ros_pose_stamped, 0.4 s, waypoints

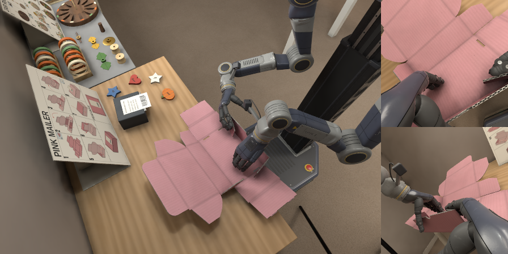R 355 -76 54, -12 97 -21, 97 16 17, 96, tips 15 -12 123, 21 107 124, 4 107 125, -13 107 121, -28 104 102. L 411 50 34, -29 -1 -96, -95 -7 29, 96, tips 16 8 123, 21 -105 124, 4 -106 125, -12 -107 121, -28 -104 102. Base. Camera 728 247 832, -21 -44 -87, -87 50 -5
right_pose: {position: {x: 0.3549, y: -0.0756, z: 0.0539}, orientation: {x: -0.461, y: -0.625, z: -0.457, w: 0.433}}
right_gripper: {position: 0.0960}
right_thumb: {thumb_x: 0.0148, thumb_y: -0.0118, thumb_z: 0.1229}
right_index: {index_x: 0.0213, index_y: 0.1070, index_z: 0.1235}
right_middle: {middle_x: 0.0038, middle_y: 0.1068, middle_z: 0.1253}
right_ring: {ring_x: -0.0128, ring_y: 0.1070, ring_z: 0.1214}
right_little: {little_x: -0.0281, little_y: 0.1044, little_z: 0.1022}
left_pose: {position: {x: 0.4112, y: 0.0502, z: 0.0338}, orientation: {x: 0.726, y: -0.672, z: -0.103, w: 0.103}}
left_gripper: {position: 0.0960}
left_thumb: {thumb_x: 0.0158, thumb_y: 0.0081, thumb_z: 0.1232}
left_index: {index_x: 0.0209, index_y: -0.1054, index_z: 0.1243}
left_middle: {middle_x: 0.0039, middle_y: -0.1065, middle_z: 0.1251}
left_ring: {ring_x: -0.0122, ring_y: -0.1065, ring_z: 0.1213}
left_little: {little_x: -0.0281, little_y: -0.1044, little_z: 0.1022}
base: {forward: 0.0000, left: 0.0000, turn_left: 0.000}

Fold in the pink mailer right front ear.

right_pose: {position: {x: 0.3827, y: -0.1217, z: 0.0583}, orientation: {x: -0.504, y: -0.593, z: -0.454, w: 0.434}}
right_thumb: {thumb_x: 0.0149, thumb_y: -0.0119, thumb_z: 0.1228}
right_index: {index_x: 0.0213, index_y: 0.1050, index_z: 0.1245}
right_middle: {middle_x: 0.0036, middle_y: 0.1068, middle_z: 0.1253}
right_ring: {ring_x: -0.0126, ring_y: 0.1067, ring_z: 0.1216}
left_pose: {position: {x: 0.4054, y: 0.0506, z: 0.0183}, orientation: {x: 0.720, y: -0.669, z: -0.128, w: 0.130}}
left_thumb: {thumb_x: 0.0161, thumb_y: 0.0075, thumb_z: 0.1233}
left_index: {index_x: 0.0208, index_y: -0.1055, index_z: 0.1245}
left_middle: {middle_x: 0.0049, middle_y: -0.1176, middle_z: 0.1249}
left_ring: {ring_x: -0.0122, ring_y: -0.1067, ring_z: 0.1213}
left_little: {little_x: -0.0283, little_y: -0.1037, little_z: 0.1028}
base: {forward: -0.0001, left: 0.0000, turn_left: 0.000}
